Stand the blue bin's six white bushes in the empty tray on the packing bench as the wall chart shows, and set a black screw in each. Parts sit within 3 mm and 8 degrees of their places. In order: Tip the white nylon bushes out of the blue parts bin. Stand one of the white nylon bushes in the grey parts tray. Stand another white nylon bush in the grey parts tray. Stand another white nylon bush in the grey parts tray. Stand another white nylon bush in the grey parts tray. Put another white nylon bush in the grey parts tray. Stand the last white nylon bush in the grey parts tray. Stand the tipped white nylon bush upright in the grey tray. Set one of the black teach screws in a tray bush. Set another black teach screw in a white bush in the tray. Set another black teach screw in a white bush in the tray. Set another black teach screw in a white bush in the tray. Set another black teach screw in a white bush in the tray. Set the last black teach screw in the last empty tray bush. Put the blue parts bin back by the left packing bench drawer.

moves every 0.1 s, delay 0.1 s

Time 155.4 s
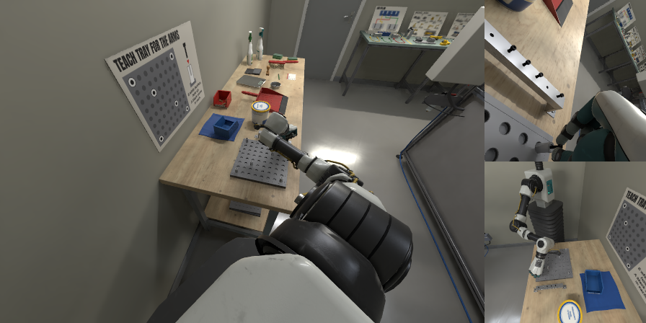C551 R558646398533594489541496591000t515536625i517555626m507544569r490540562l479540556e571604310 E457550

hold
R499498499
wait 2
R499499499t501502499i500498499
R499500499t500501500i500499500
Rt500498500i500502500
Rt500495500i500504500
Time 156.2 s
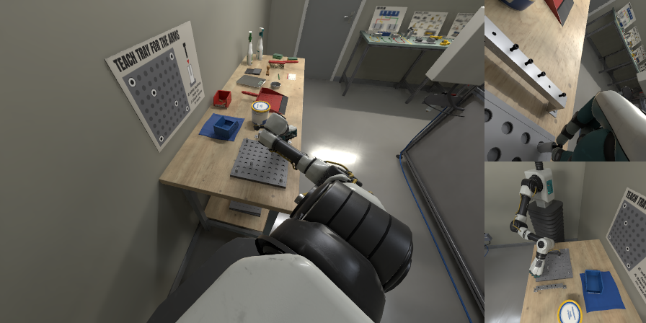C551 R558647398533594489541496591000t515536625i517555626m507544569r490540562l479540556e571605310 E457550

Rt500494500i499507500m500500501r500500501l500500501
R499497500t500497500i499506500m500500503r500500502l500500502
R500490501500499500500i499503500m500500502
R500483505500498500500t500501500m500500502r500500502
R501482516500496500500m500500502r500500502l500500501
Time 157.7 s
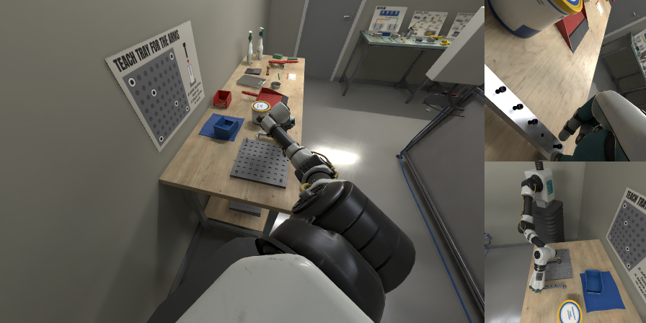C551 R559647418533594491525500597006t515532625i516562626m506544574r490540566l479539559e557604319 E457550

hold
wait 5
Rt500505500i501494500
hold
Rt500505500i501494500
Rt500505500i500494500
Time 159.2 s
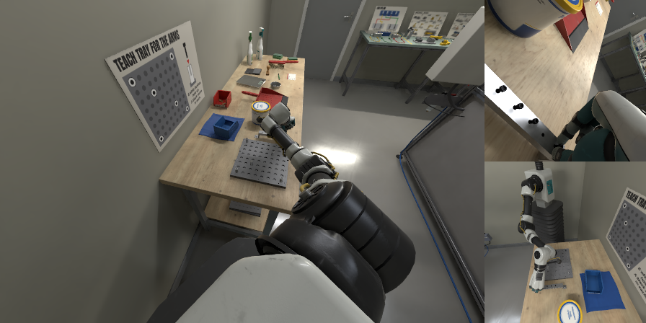C551 R560647418533594491525500597000t515537624i516555626m506544573r491540564l479539558e557604319 E457550

Rt500504499m500500497r499500498l500500498
hold
hold
R500496498
R500493498r500501499
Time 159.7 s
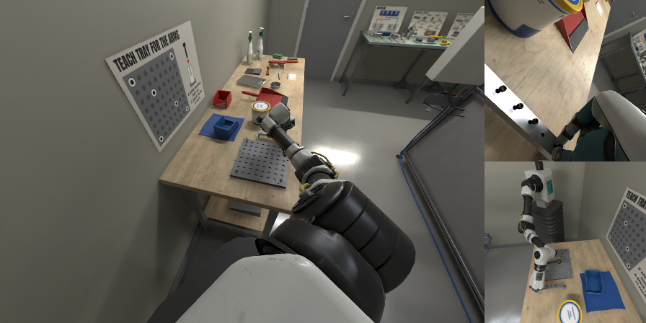C551 R560647418533594491525500597000t515537625i516555626m506544570r490540563l479539556e557604319 E457550

R500490499
R499488498
R496486494
R493485489501502500500
R486488479501503500500
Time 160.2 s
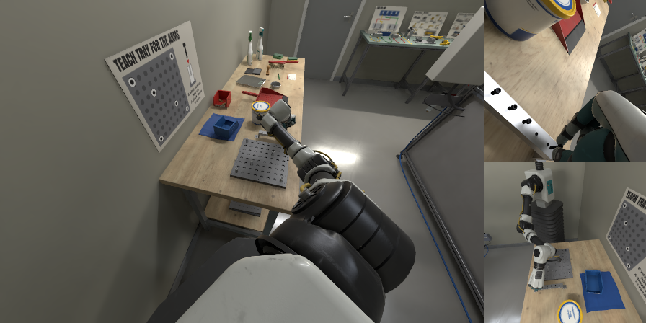C551 R559643417533594491525500597000t515537625i516555626m506544570r490541562l479539556e559603319 E457550

R480493470501505499500
R474496462501506499500
R471497458501507499500
R473498459501507500500
R475499462501506500500
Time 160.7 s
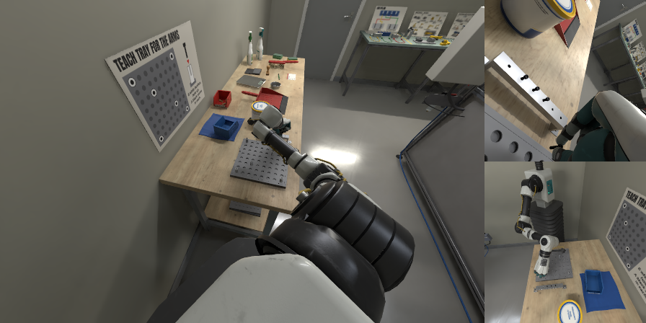C551 R548640401533594491534497594000t515537625i516555626m506544570r490541562l479539556e563607313 E457550

R479499468500505500500
R481500473500504500500
R486503481500504500500
R491505488
R495504494
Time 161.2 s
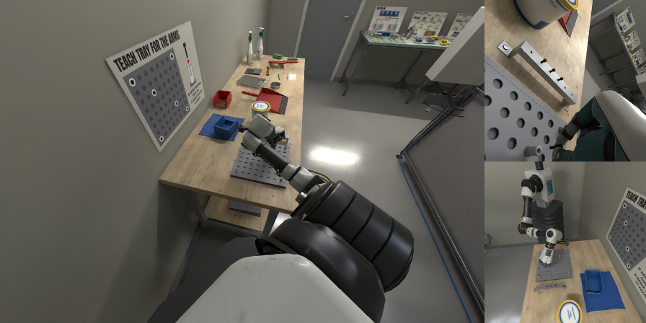C551 R540641388532594490541496591000t515537625i516555626m506544570r490541562l479539556e560615306 E457550

hold
hold
hold
hold
R498500500
R496503501
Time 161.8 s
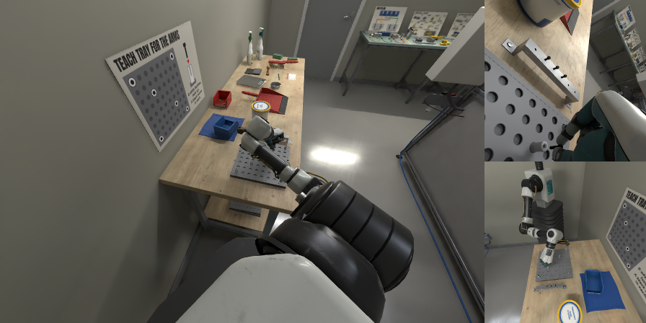C551 R539642388532594490541496591000t515537625i516555626m506544570r490541562l479539556e559615306 E457550

R497504501
R499503500
R501501499
R501501499
R501501499
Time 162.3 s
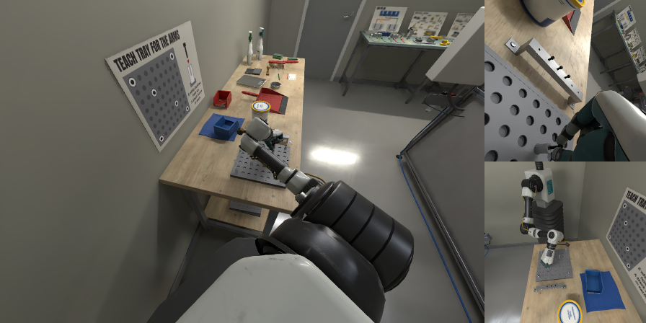C551 R539644388532594489541496591000t515537625i516555626m506544570r490541562l479539556e558616305 E457550

R500502499
R499502499
R498502499
R499501499
R499500499
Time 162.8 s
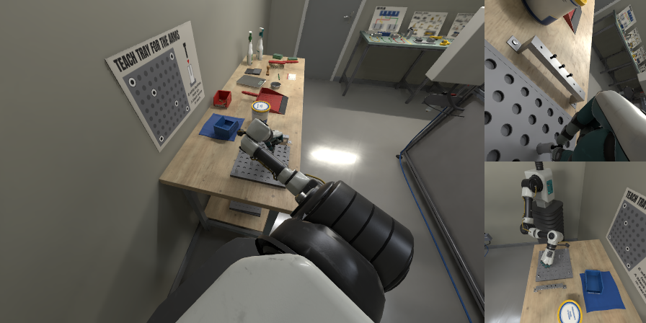C551 R539646388532594489541496591000t515537625i516555626m506544570r490541562l479539556e557617305 E457550

hold
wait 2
R499499499t500502499i500498499
R499500499t500499500i500499500
Rt500498500i500502500
Rt500496500i500504500
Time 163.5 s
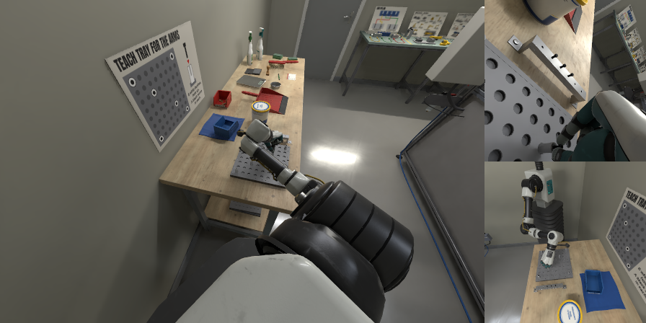C551 R539646388532594490541496591000t515536624i516555626m506544570r490541562l479539556e557617305 E457550

Rt500494500i499508499m500500501r500500501l500500501
R500497499t500496500i499506500m500500502r500500502l500500502
R500491500t500499500m500500502
R500484503500498499500i500501500m500500502r500500502
R502483514500495500500m500500502r500500502l501500501
